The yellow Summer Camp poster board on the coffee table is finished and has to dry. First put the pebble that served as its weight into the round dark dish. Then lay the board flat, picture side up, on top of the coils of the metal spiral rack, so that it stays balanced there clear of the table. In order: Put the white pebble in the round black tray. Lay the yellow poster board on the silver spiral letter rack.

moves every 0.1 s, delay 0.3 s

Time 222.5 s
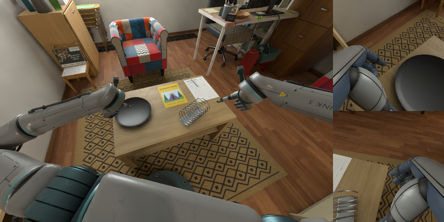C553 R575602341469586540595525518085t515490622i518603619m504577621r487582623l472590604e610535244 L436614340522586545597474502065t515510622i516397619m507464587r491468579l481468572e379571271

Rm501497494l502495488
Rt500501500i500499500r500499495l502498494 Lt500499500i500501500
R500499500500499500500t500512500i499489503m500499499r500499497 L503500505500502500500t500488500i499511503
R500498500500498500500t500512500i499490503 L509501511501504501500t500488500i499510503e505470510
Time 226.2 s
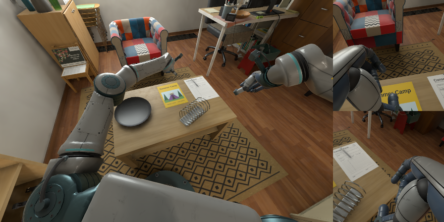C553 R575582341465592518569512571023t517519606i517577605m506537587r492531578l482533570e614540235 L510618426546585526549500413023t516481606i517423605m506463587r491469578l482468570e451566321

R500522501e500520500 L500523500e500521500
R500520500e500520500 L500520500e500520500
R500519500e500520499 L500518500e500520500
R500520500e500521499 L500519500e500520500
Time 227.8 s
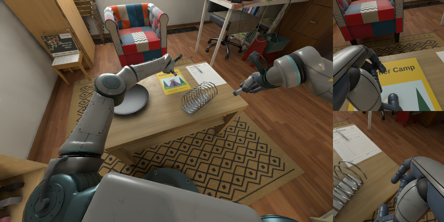C553 R575583341465592518569512571023t517519606i517577605m506537587r492531578l482533570e614541235 L510619426546585526549500413023t516481606i517423605m506463587r491469578l482468570e451566321

hold
hold
hold
hold
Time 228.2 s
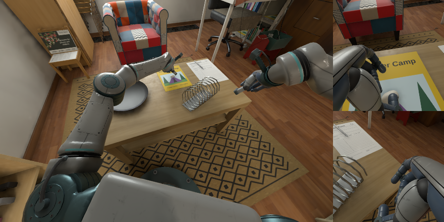C553 R575581341465592519569512571023t517519606i517577605m506537587r492531578l482533570e614539235 L510617426546585526549500413023t516481606i517423605m506463587r491469578l482468570e451564321

L500501500
L501507499
L503516498
L503523497
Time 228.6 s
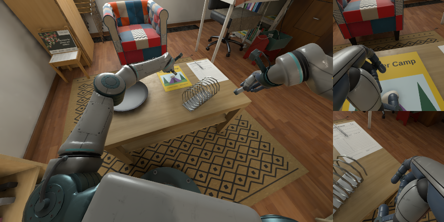C553 R575582341465592518569512571023t517519606i517577605m506537587r492531578l482533570e614539235 L510618426546585526549500413023t516481606i517423605m506463587r491469578l482468570e451565321

L503526497
L502521498501500500500
L501515499
L500509500
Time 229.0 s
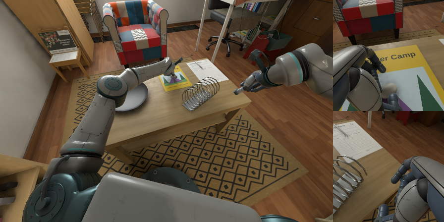C553 R575582341465592518569512571023t517519606i517577605m506537587r492531578l482533570e614539235 L511626425546585526549500413023t516481606i517423605m506463587r491469578l482468570e452568321

L500510500
L500509500
L500507500t499500500
Li499500500m500500501
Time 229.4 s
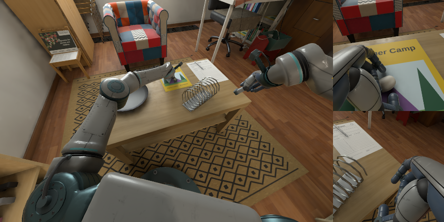C553 R575581341465592519569512571023t517519606i517577605m506537587r492531578l482533570e614539236 L511629425547584527549501413023t517481606i517423605m506463587r491469578l482468570e452570321

L500506500t498500500
hold
hold
Lt498499499i499501500
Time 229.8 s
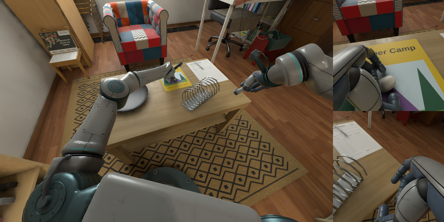C553 R575582341465592519569512571023t517519606i517577605m506537587r492531578l482533570e614539235 L511629425547584526549501413023t517481606i517423605m506464587r491469578l482468570e452570321

L500506500t500496498i501505500
hold
L500505500t500495499
Lt500495500i500504501m500500501
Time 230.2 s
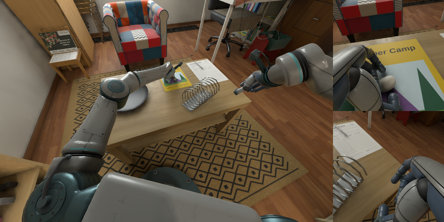C553 R575582341465592519569512571023t517519606i517577605m506537587r492531578l482533570e614539235 L511629425547584526549501413022t517481606i516423605m506464587r491469578l482468570e452570321

Li500504501
Li500504501
Lt500498500i500505500
Li500505500
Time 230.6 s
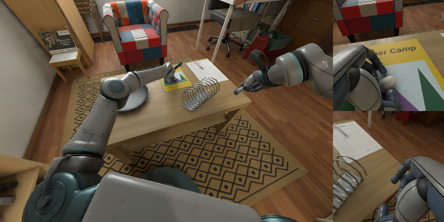C553 R575582341465592519569512571023t517519606i517577605m506537587r492531578l482533570e614539235 L511629426546585527549501413012t517474604i518429605m507464586r491469578l482468570e452570321

Lt500498500i500505500
Lt500502500i500505500
Lt500501500i500501500
Lt501492497i502508496m500500498r500500497l501500499
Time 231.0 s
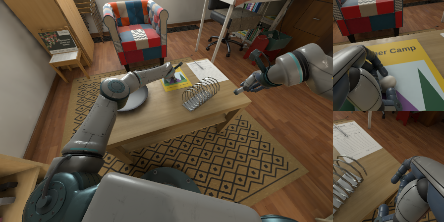C553 R575582341465592519569512571023t517519606i517577605m506537587r492531578l482533570e614539235 L511629426546585527549501413009t517472604i518434605m507464586r491469578l482468570e452570321

Lt502483493i503515491m500502496r500501496l501501496
Lt502479490i504519488m500502496r500501496l502501496
Lm500502496r500501496l502501496
Lt502478489i504519488m500502496r500501496l502500496
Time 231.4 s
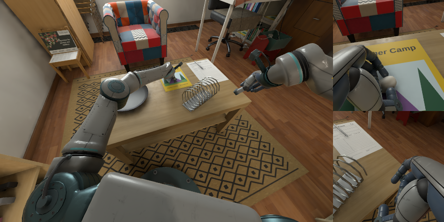C553 R575582341465592518569512571023t517519606i517577605m506537587r492531578l482533570e614539235 L511629425546585526549501413006t518471604i518437604m507465584r491469576l482468569e452570321

Lm500501496r500501496l501501496
Lm500501496r500501496l501501496
L500504500m500501496r500501496l501500496
Lm500501496r500501496
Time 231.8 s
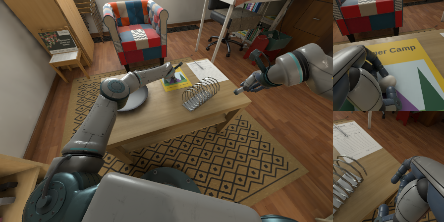C553 R575582341465592519569512571023t517519606i517577605m506537587r492531578l482533570e614539235 L511629425546585526549500413003t518470604i519437604m507467579r492470572l483469563e452570321

Lm500501496r500501496
Lm500500496r500500496l500500498
L500503500
hold
L500502500t501479487m500499498r500500497l500499500
hold
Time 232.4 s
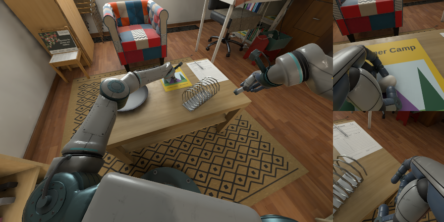C553 R575582341465592518569512571023t517519606i517577605m506537587r492531578l482533570e614539235 L511629425547585526549500413002t518470605i519437604m507468572r492471566l483470557e452570321

hold
L500501500
hold
L500500500
L500499500
L500498501t501481488i503517491r500500498
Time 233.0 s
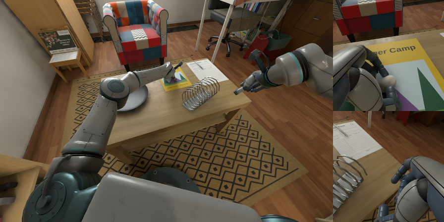C553 R575582341465592518569512571023t517519606i517577605m506537587r492531578l482533570e614539235 L511629425546585526549500413002t518469605i519437604m507467570r492472565l483469556e452570321

L500496501t501486491i502513494m500501499r500500497l501500499
L500493500t500491494i501508497
L500490500t501491493i502509496
L496486497r500500499l500500501
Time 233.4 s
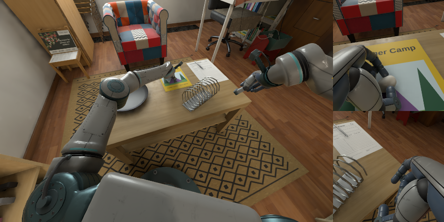C553 R575582341465592518569512571023t517519606i517577605m506537587r492531578l482533570e614539235 L511628425546585526549500413002t518469605i518437605m507467570r492472564l483469556e452569321

L491483492499499500500
L484479487499498501500
L482476484500497501500t500490494i502512494m500499501
L478477481500497501500t500488493i502514492r499499500l501500501
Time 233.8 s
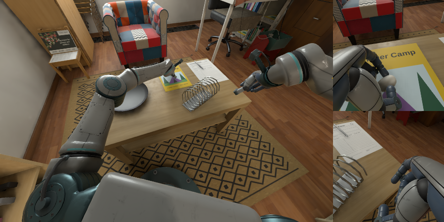C553 R575582341465592518569512571023t517519606i517577605m506537587r492531578l482533570e614539235 L509623424546585526549500413003t518469604i519435605m507468569r492472563l483469555e448565321

L475480479499497500500t500486492i502516491
L470485475498496500500t501484491i503518489
L466491472498495501500t501482489i504519488
L463496469499495501500t502480488i505521486
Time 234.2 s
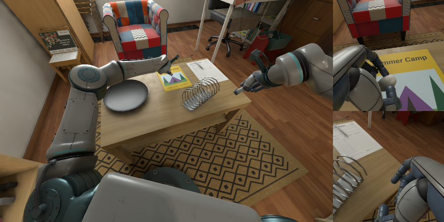C553 R575582341465592518569512571023t517519606i517577605m506537587r492531578l482533570e614539235 L500613416544585528553501415003t518469604i518436605m507467570r492471564l483469556e435554318

L461499466499495501500
L460501465498495501500i504520487
L460501466498495501500t501479487i504518488
L460501466498495501500e462502474
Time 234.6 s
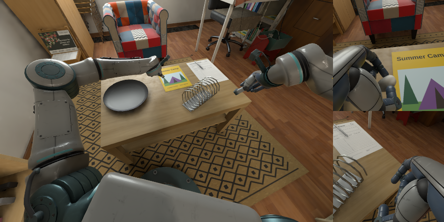C553 R575582341465592518569512571023t517519606i517577605m506537587r492531578l482533570e614539235 L487610404542586531559500419002t518469604i518437604m507467570r492471564l483469556e423548312

L459502465498494502500e462506472
L459502465498494502500
L460502466499494501500
L461505467499495501500
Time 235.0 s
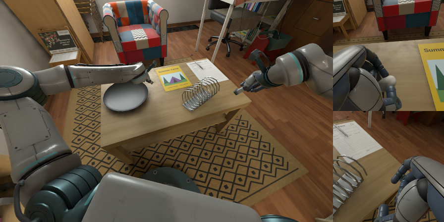C553 R575582341465592518569512571023t517519606i517577605m506537587r492531578l482533570e614539235 L469611390538587532565500424001t518469605i519438604m507467570r492471564l483469556e406547302

L462510468498495501500
L466515471498496501500
L472520475499497501500
L479519481499497501500
